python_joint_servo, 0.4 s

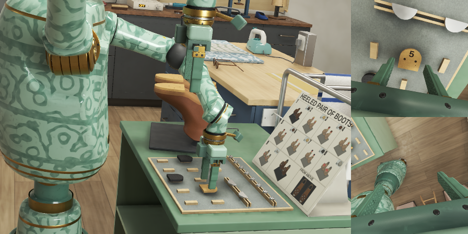R joints 13 130 10 122 164 -100 61, 319 -352 432, 0 0 -100, 0 -100 0, 110. L joints 82 12 -108 82 103 -82 109, 452 33 47, -1 1 -100, 19 -98 -1, 60. Torso joints 369. Base. Camera 160 -1557 702, 11 95 -28, 99 -8 10
right.servo_j([0.218, 2.266, 0.176, 2.122, 2.857, -1.748, 1.062])
right.gripper.move(0.110)
left.servo_j([1.433, 0.209, -1.882, 1.435, 1.790, -1.423, 1.900])
left.gripper.move(0.060)
torso.move(0.369)
base.move(0.000, 0.000, 0.000)

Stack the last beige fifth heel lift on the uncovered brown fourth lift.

left.servo_j([1.397, 0.198, -1.887, 1.397, 1.757, -1.397, 1.878])
